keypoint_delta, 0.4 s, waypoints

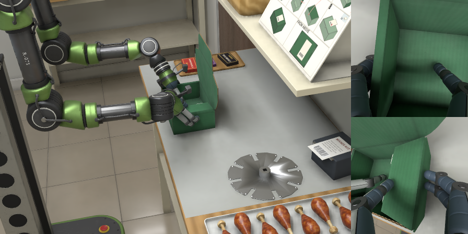R -22 925 1471, 49 71 51, 40 33 -85, 54, tips 0 -37 146, 12 34 146, -12 34 147. L -43 975 1643, 42 90 13, 21 4 -98, 80, tips 0 53 145, 12 -43 147, -12 -45 146. Base. Camera 996, -4 54 84, 100 7 0

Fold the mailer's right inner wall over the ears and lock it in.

R480514524539525444517491455t500507499i500494499m500494499 L499510497494504522500498493t500491501i500501500m500504501 B500500500
